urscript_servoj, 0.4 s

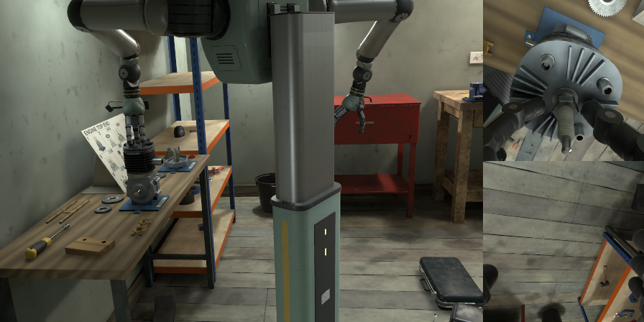R joints 84 137 -120 105 -44 7 6, 94 -634 202, 26 5 -96, 62 76 21, 117, tips 0 -68 145, 23 67 147, 0 67 147, -23 67 147. L joints 96 17 -116 87 -66 7 -58, 553 84 260, 0 0 -100, 79 -62 0, 31, tips 0 25 145, 23 -102 129, 0 -23 146, -23 -101 131. Torso joints 920. Base. Camera -784 1033 596, 64 -72 -27, -76 -65 -5
servoj([1.4617, 2.3864, -2.0971, 1.8332, -0.7731, 0.1226, 0.1085]) # right
rq_move(18) # right
set_thumb([0.000, -0.068, 0.145]) # right
set_index([0.023, 0.067, 0.147]) # right
set_middle([0.000, 0.067, 0.147]) # right
set_ring([-0.023, 0.067, 0.147]) # right
servoj([1.6790, 0.2954, -2.0174, 1.5129, -1.1561, 0.1231, -1.0133]) # left
rq_move(193) # left
set_thumb([0.000, 0.025, 0.145]) # left
set_index([0.023, -0.102, 0.129]) # left
set_middle([0.000, -0.023, 0.146]) # left
set_ring([-0.023, -0.101, 0.131]) # left
set_torso([0.920])
set_base([0.000, 0.000, 0.0000])

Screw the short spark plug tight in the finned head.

servoj([1.4652, 2.3842, -2.1035, 1.8295, -0.7696, 0.1214, 0.1068]) # right
rq_move(17) # right
set_thumb([0.000, -0.069, 0.145]) # right
set_index([0.023, 0.066, 0.147]) # right
set_ring([-0.023, 0.066, 0.147]) # right
servoj([1.6017, 0.3179, -1.8974, 1.4884, -1.2539, 0.0504, -0.1182]) # left
rq_move(192) # left
set_thumb([0.000, 0.026, 0.145]) # left
set_ring([-0.023, -0.103, 0.129]) # left
set_torso([0.922])
